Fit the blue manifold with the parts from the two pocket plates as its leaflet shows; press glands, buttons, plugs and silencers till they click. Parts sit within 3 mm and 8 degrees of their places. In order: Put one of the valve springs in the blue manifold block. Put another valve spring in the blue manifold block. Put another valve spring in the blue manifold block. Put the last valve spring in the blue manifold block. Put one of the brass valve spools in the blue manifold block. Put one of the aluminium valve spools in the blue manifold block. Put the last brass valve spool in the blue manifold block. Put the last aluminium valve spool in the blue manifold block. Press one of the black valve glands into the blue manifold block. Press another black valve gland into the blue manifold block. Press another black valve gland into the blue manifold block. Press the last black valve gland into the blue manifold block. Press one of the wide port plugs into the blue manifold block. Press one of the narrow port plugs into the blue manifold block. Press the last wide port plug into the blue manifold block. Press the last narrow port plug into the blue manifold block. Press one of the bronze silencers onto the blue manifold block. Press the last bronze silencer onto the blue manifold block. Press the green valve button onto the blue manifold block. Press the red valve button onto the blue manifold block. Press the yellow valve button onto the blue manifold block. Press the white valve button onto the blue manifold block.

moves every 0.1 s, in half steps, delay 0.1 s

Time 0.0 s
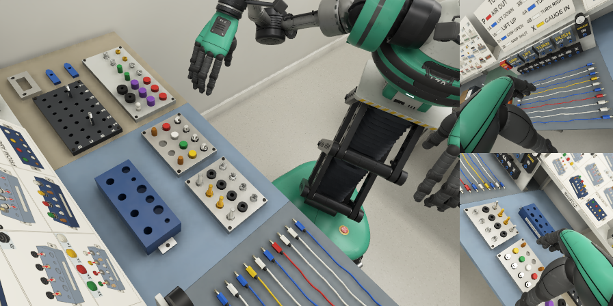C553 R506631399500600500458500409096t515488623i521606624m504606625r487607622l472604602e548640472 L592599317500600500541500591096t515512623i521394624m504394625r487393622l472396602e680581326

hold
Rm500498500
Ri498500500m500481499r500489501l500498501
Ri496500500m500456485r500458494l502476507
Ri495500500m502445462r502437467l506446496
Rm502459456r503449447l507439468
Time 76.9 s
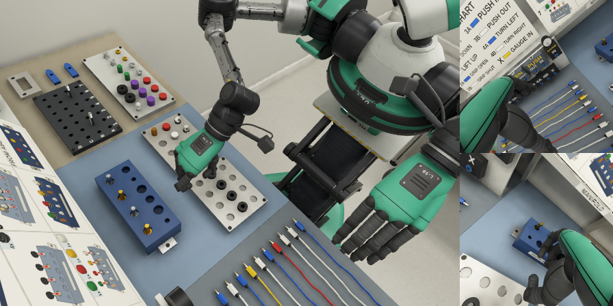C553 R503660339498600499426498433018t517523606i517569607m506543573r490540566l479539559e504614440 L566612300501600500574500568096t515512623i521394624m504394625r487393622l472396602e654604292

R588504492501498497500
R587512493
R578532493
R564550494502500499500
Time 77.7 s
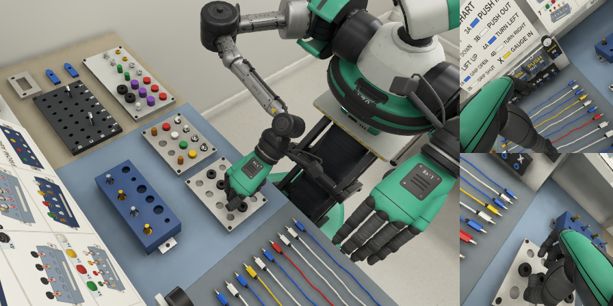C553 R528676336500600500426500433018t517523606i517570607m506543574r490540566l479539560e506619429 L566612300501600500574500568096t515512623i521394624m504394625r487393622l472396602e654604292

R500530500
R500522500
R500512500
R500504500
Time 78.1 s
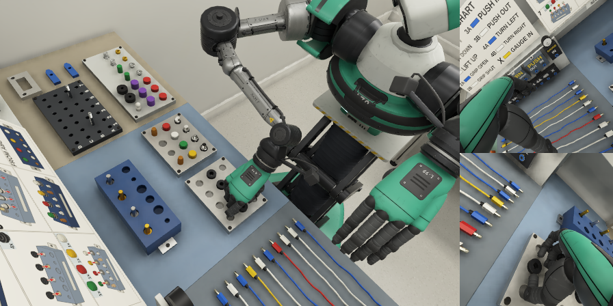C553 R528681336500600500426500432018t517523606i517570607m506543574r490540566l479539560e506622428 L566612300501600500574500568096t515512623i521394624m504394625r487393622l472396602e654604292

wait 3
Rt500505500i500496501
hold
Rt501504500i501495500
Rt501502500i501495500
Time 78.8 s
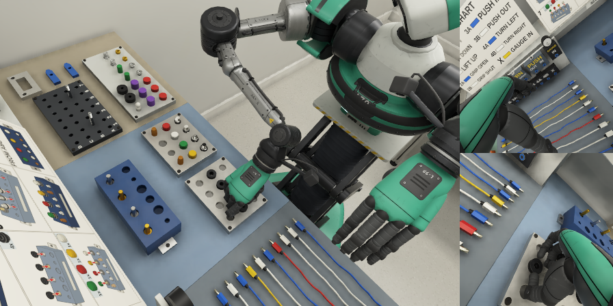C553 R528681336500600500426500432013t517527606i517567608m506543574r490540566l479539560e506622428 L566612300501600500574500568096t515512623i521394624m504394625r487393622l472396602e654604292

Ri501495500
Rt500499499i500499499
Rt499502499i500497498m500500498r500500498l500500498
Rt500505498i501496497m500500497r500500497l501500497
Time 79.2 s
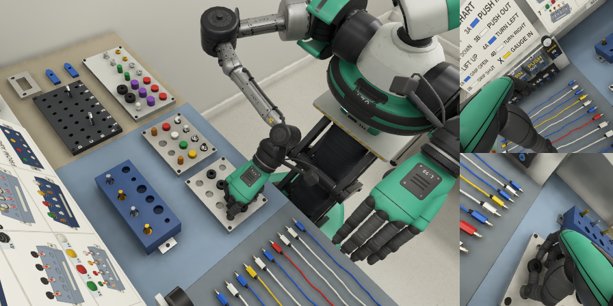C553 R528681336500600500426500432012t517527606i518564608m506543574r490540566l479539560e506622428 L566612300501600500574500568096t515512623i521394624m504394625r487393622l472396602e654604292

Rm500500497
Rt501506498i501493498m500500497r500500497l501501497
Rm500500497r500500497
Rm500500497l500500498
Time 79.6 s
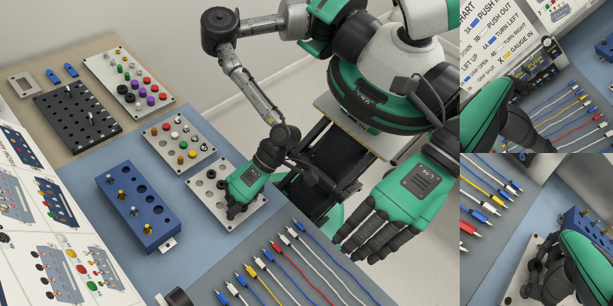C553 R528681336500600500426500432011t518529606i518564608m506543570r490540562l479540556e506622429 L566612300501600500574500568096t515512623i521394624m504394625r487393622l472396602e654604292

Rm500500497r500500497l500500498
R500498500
R501492502m500500497r500500497l500501498
R500476500
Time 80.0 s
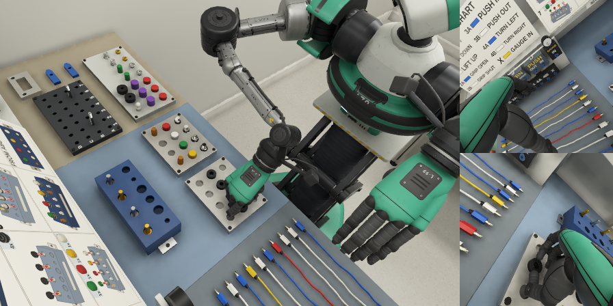C553 R528681336500600500426500432010t518528607i518564608m506543567r491540559l479540553e506622429 L566612300501600500574500568096t515512623i521394624m504394625r487393622l472396602e654604292

R498458501
R489438497m500501498r499501499l500501498
R475420491e497462504
R451422480e497460504
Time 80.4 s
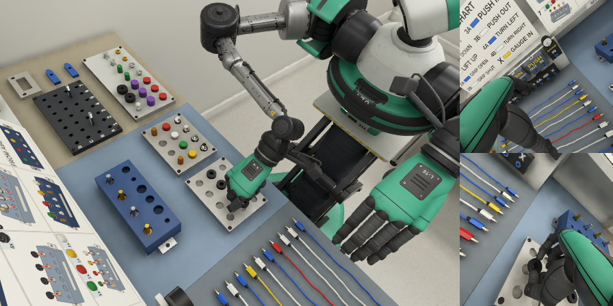C553 R527671336500600500426500432011t518528607i518564608m506544564r490541557l478541552e506617429 L566612300501600500574500568096t515512623i521394624m504394625r487393622l472396602e654604292

R426440471t499506497m500501499r500501499
R409466464
R400484460
R397496459r500502499
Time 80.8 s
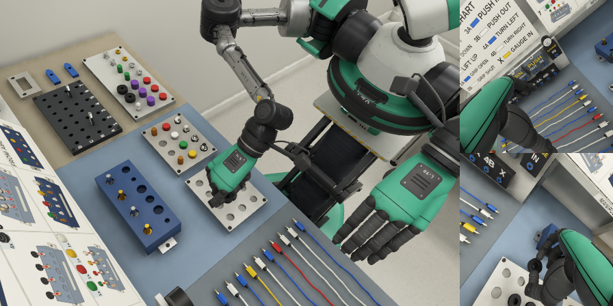C553 R511660330500600500426500433011t517529607i518564608m506545563r490542556l478542551e506613429 L566612300501600500574500568096t515512623i521394624m504394625r487393622l472396602e654604292

R398502460e506498477
R398500460
R397498459
R405504464
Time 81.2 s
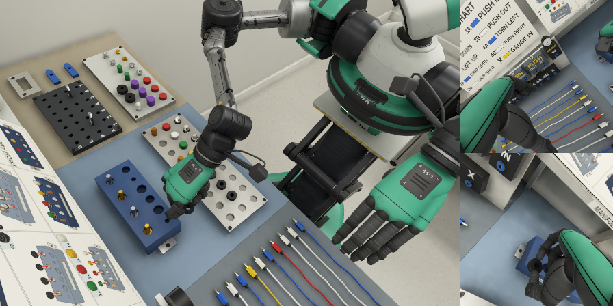C553 R490660321500600500426500433011t517529607i518564609m506545563r490543556l478542551e508613423 L566612300501600500574500568096t515512623i521394624m504394625r487393622l472396602e654604292

R418508468
R443512478
R470518486
R488516495
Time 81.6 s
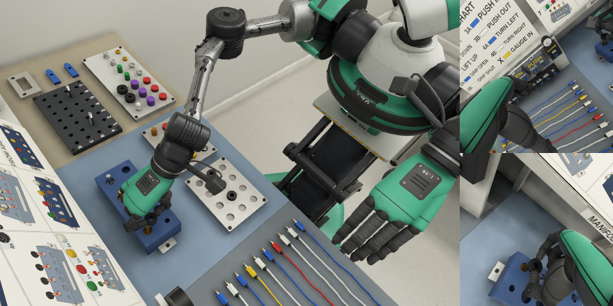C553 R475662316500600500426501433011t517529607i518564609m506545563r490543556l478542551e510615416 L566612300501600500574500568096t515512623i521394624m504394625r487393622l472396602e654604292

hold
R500502500
hold
hold
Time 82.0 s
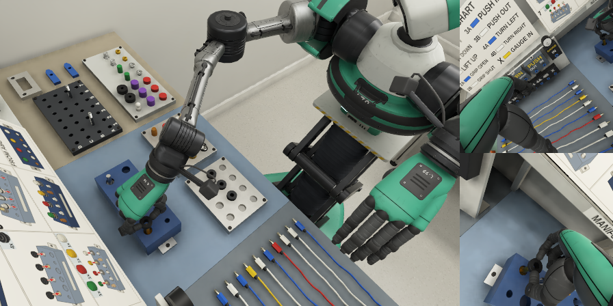C553 R474664315500600500426500433011t517529607i518564609m506545563r490543556l478542551e511616416 L566612300501600500574500568096t515512623i521394624m504394625r487393622l472396602e654604292

hold
R500500500496500497500
R500504500
R501508502
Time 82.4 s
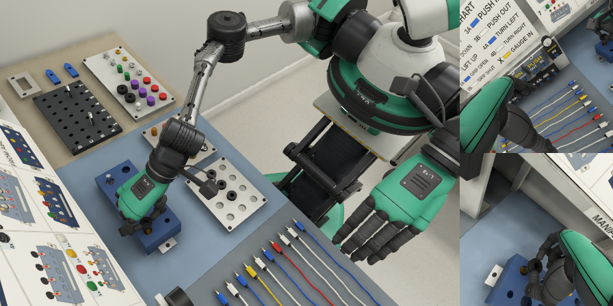C553 R474664315501600498426499433011t517529607i518564609m506545563r490543556l478542551e510616416 L566612300501600500574500568096t515512623i521394624m504394625r487393622l472396602e654604292

R503510501
R500512500
R500512500
R500512500e501498497
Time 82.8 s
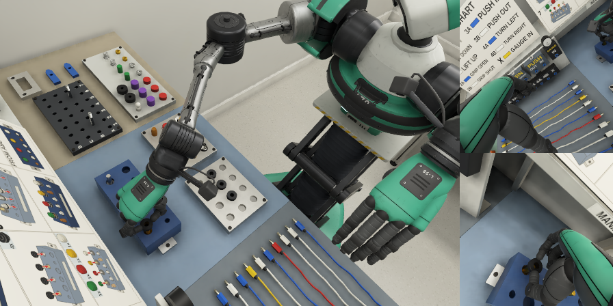C553 R474667315501600498426499433011t517529607i518564609m506545563r490543556l478542551e510618416 L566612300501600500574500568096t515512623i521394624m504394625r487393622l472396602e654604292

R500512500499500498500
R500510500
R501512502
R500510500
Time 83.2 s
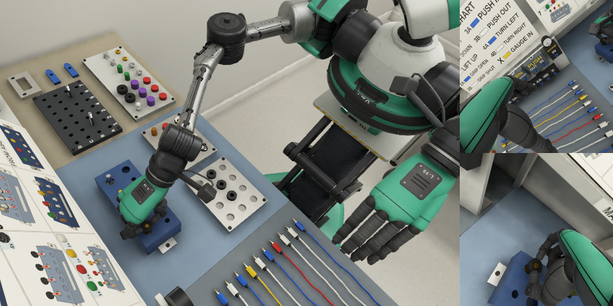C553 R474669315502600498426500433011t517529607i518564609m506545563r490543556l478542551e510618416 L566612300501600500574500568096t515512623i521394624m504394625r487393622l472396602e654604292

R500510500
R502510499
R500512500
R500512500
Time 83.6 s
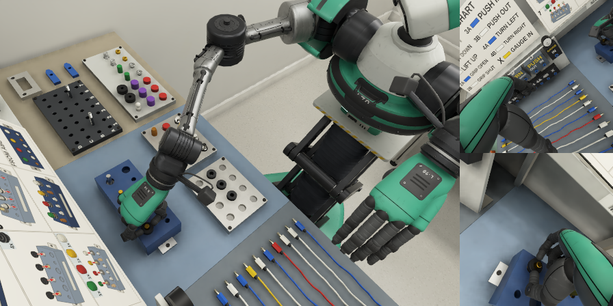C553 R474671315501600498426500433011t517529607i517564608m506545563r490543556l478542551e511619416 L566612300501600500574500568096t515512623i521394624m504394625r487393622l472396602e654604292

R501510502
hold
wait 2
R500504500t501507497i502490495m500500501r500500501l500500501
R500508500t502515493i504483490m500499502r500499502
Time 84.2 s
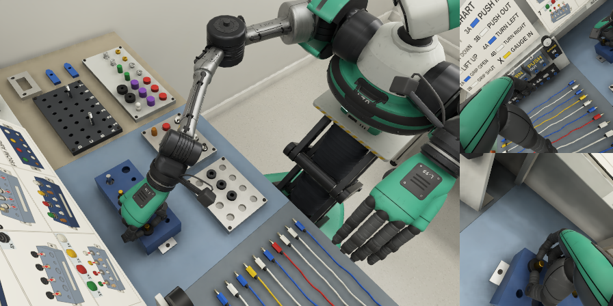C553 R474673315501600498426500433011t517529606i517564609m506545563r490543556l478542551e511620416 L566612300501600500574500568096t515512623i521394624m504394625r487393622l472396602e654604292

R500514500t503522489i505477485r500499501
R502520499t503522489m500499500
R504526498t503523488m500501499r500500499
R500532500t504523489i503476485
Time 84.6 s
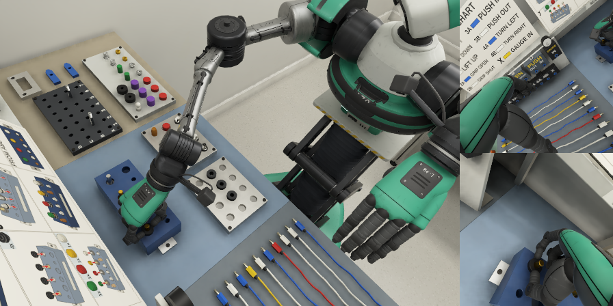C553 R474673315501600497426499433011t516529606i519564608m506544564r490542557l478542552e511620416 L566611300501600500574500568096t515512623i521394624m504394625r487393622l472396602e654604292

R500534500l500500499
hold
hold
hold
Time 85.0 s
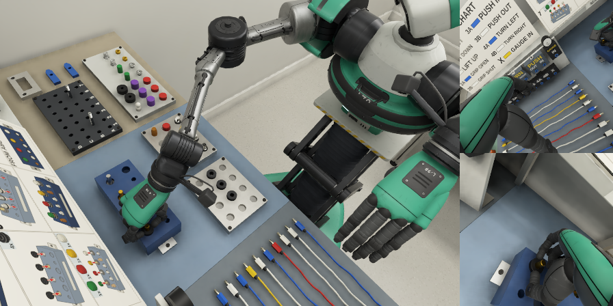C553 R474673315501600497426499433011t516529606i518564608m506545563r490542556l478542551e511620416 L567612300500600500574500568096t515512623i521394624m504394625r487393622l472396602e654604292

R498524501t502513495i502487494
R498516501t500501500i500499500
R498510501t500499500i500501500
R498504501t500498500i500501500
R500496500t500497500i500502500
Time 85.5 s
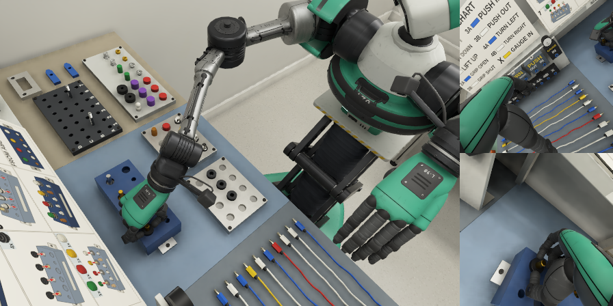C553 R474674315501600498426500433012t516528606i518565607m506545563r490542556l478542551e511621416 L566612300501600500574500568096t515512623i521394624m504394625r487393622l472396602e654604292

R500488500t500497501i500503501
R500474500t499495500i499504500
R501464502t500498500i500504500m500499504r500498502l500500502
R511460508i499503500m500498507r500498506l500499503
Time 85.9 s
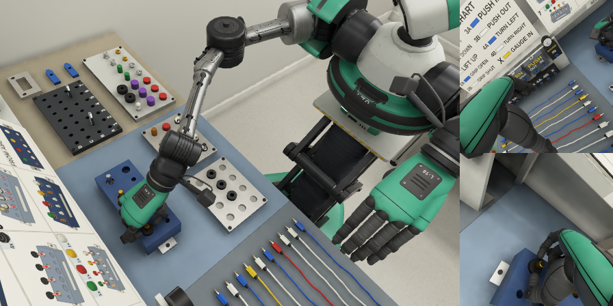C553 R474671315501600498426500433019t516523606i517569608m506545563r490542556l478542551e511619416 L566612300501600500574500568096t515512623i521394624m504394625r487393622l472396602e654604292

R527466517i500501500m500498508l501498506e487478523
R551476532501500502500m500500506l501499503
R573490545m500500504r500500502
R587496554503500501500r500500502l500500502
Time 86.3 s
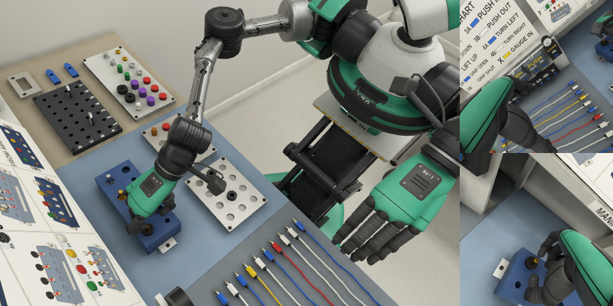C553 R482665320500600498426499433019t516524606i517571608m506544572r490540562l478540556e507616424 L566612300501600500574500568096t515512623i521394624m504394625r487393622l472396602e654604292

R593500558e486494550
R593502558r500500502e489494548
R595502557r500500502l500500502e493496538
R595506557503500501500e495500530
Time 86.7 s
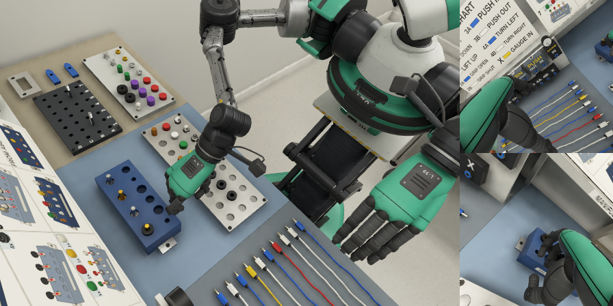C553 R500665331500600498426499433018t516524606i517571608m506543574r490540564l478540558e505615435 L566612300501600500574500568096t515512623i521394624m504394625r487393622l472396602e654604292

R592518556e497506524
R580538549l501499501e499514516
R563558539
R540566524
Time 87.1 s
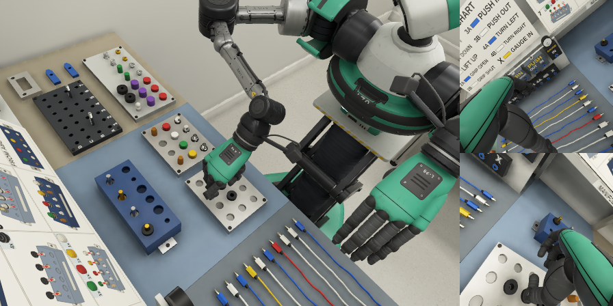C553 R518670341499600499426498433018t516524606i517571608m506543574r490540566l479539559e504618439 L566612300501600500574500568096t515512623i521394624m504394625r487393622l472396602e654604292

R519558510
R505542502
R500528500
hold
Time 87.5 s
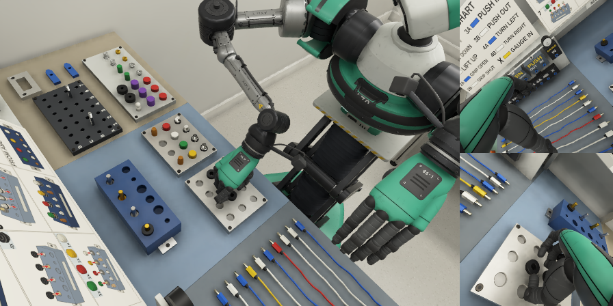C553 R522681344499600500426499433018t516524606i517571608m506543574r490540566l479539560e505622439 L566612300501600500574500568096t515512623i521394624m504394625r487393622l472396602e654604292

R500502500
hold
hold
Rt501505500i500495500
hold
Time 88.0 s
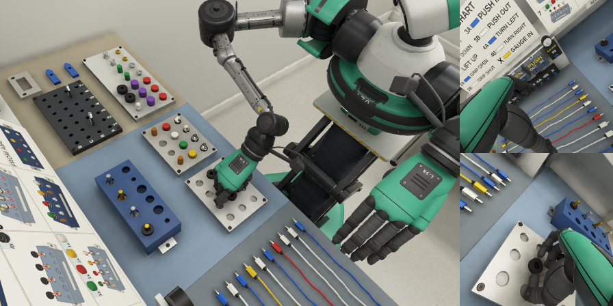C553 R522681344499600500426499433017t516524606i517569608m506543574r490540566l479539560e505622439 L566612300501600500574500568096t515512623i521394624m504394625r487393622l472396602e654604292

Ri500495500
Ri501495500
Rt500499500i500499500
Ri500498499l500500499
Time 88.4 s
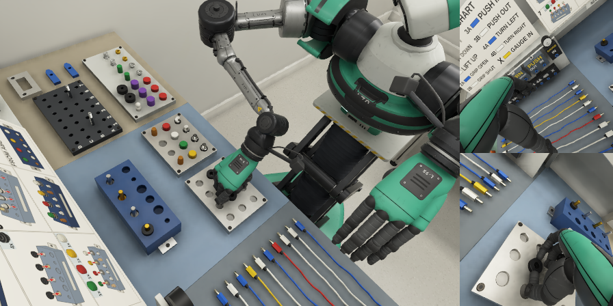C553 R521681344499600500426499433012t517527606i518565608m506543574r490540566l479539560e505622439 L566612300501600500574500568096t515512623i521394624m504394625r487393622l472396602e654604292

Rt500502499i500497498m500500497r500500497l500500498
Rt501504498i501495497l501500497
Ri501496498m500500497r500500497
Rt500506498i501494498m500500497r500500497l501501497
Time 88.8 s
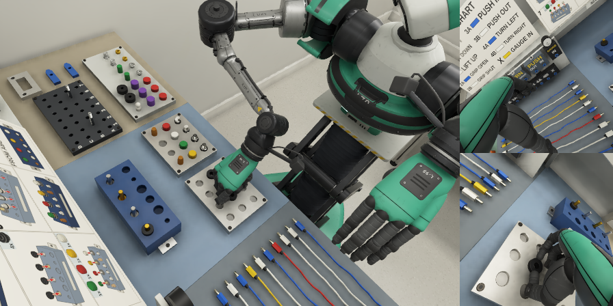C553 R522681344499600500426499433011t518528606i518564607m506543571r490540563l479539557e505622439 L566612300501600500574500568096t515512623i521394624m504394625r487393622l472396602e654604292

Rm500500497
Ri501493498m500500497r500500497l500500498
Rt500505498m500500497r500500497l500500498
R500498500
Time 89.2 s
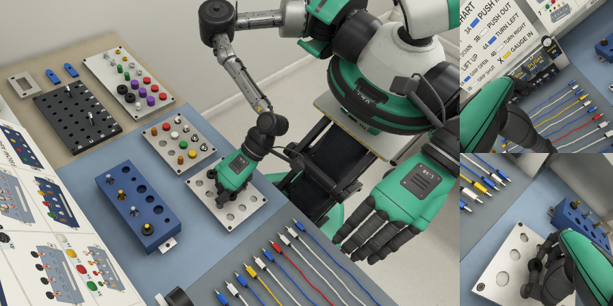C553 R522681344499600500426499433010t518529606i518565608m506543567r491540559l479539554e505622439 L566612300501600500574500568096t515512623i521394624m504394625r487393622l472396602e654604292

R500492500m500500497r499501498l500501498
R500478500
R500460500
R490438498m500501498r500501499l500501499e496468502
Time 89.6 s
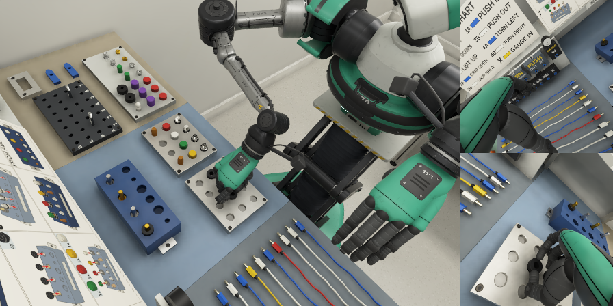C553 R521677343500600499426499433010t518529606i518564608m506543564r490541558l479540552e505621439 L566612300501600500574500568096t515512623i521394624m504394625r487393622l472396602e654604292

R476420492e496460502
R451420483e497464504
R425440473502500499500m500501500r500501499l500501499e500474500
R405466468e501486493
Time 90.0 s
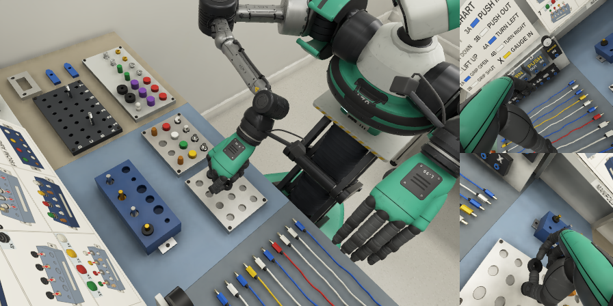C553 R512662340500600500426500433011t518529606i518564608m506545563r490542557l478542551e504614439 L566612300501600500574500568096t515512623i521394624m504394625r487393622l472396602e654604292

R397484466e502494490
R396498464e502502486
R395498462e503502476
R396502464e505504470
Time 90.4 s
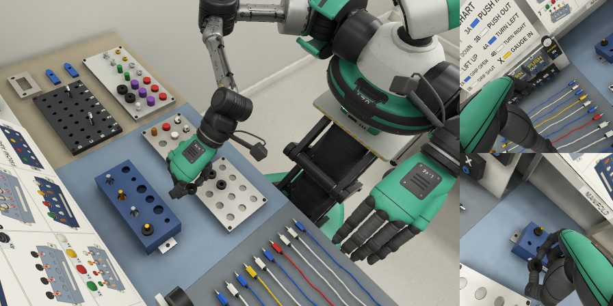C553 R490660333500600501426501433011t518529606i518564608m506545563r490542556l478542551e504613436 L566612300501600500574500568096t515512623i521394624m504394625r487393622l472396602e654604292

R396500464e507504462
R402504468e509504457
R413508471
R437512479
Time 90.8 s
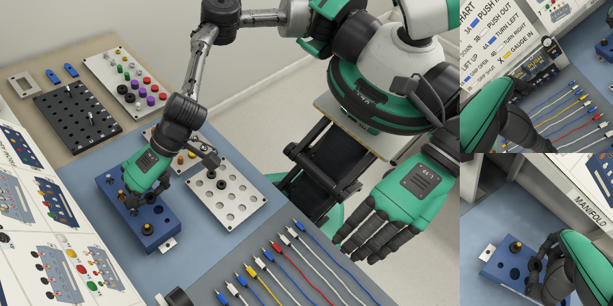C553 R470661327500600501426501433011t518529606i518564608m506545563r490542556l478542551e506614427 L566612300501600500574500568096t515512623i521394624m504394625r487393622l472396602e654605292

R464518487
R487516496
R497510499
hold
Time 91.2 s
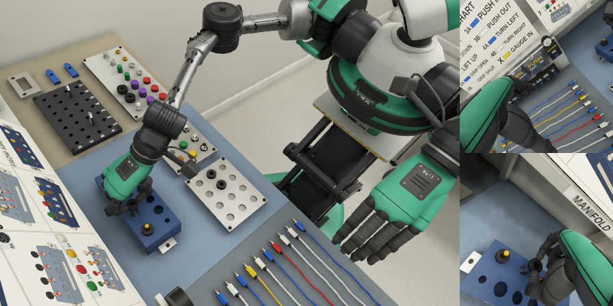C553 R465664325500600500426500433011t518529606i518564608m506545563r490542556l478542551e507615424 L566612300501600500574500568096t515512623i521394624m504394625r487393622l472396602e654604292

hold
hold
hold
R501500502498500496500
R501502502
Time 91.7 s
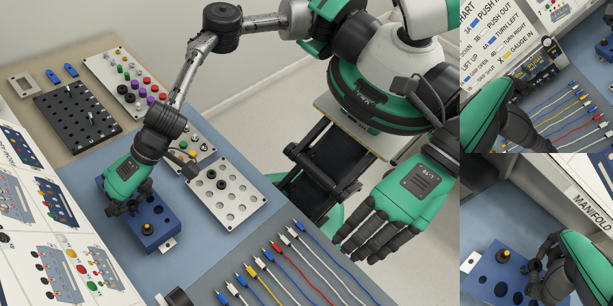C553 R466664325500600500426500433011t518529606i518564608m506545563r490542556l478542551e507616424 L566612300501600500574500568096t515512623i521394624m504394625r487393622l472396602e654604292

R498506501
R500510500
R500512500
R500512500
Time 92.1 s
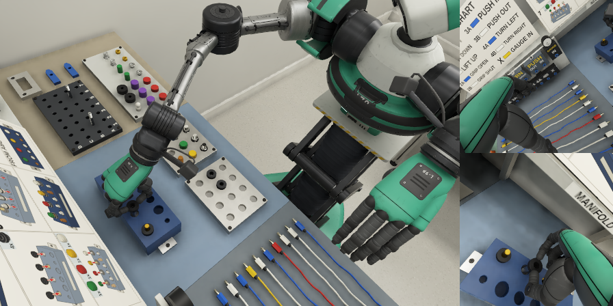C553 R465666325501600499426500433011t518529606i518564608m506545563r490542556l478542551e507617424 L566612300501600500574500568096t515512623i521394624m504394625r487393622l472396602e654604292

R500512500
R503512501
R501510502
R500510500
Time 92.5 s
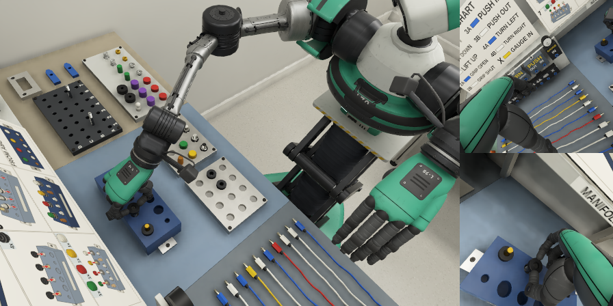C553 R465668325501600500426501433011t518529606i518564608m506545563r490542556l478542551e507618424 L566612300501600500574500568096t515512623i521394624m504394625r487393622l472396602e654604292

R500510500
R500512500
R500512500
R500512500
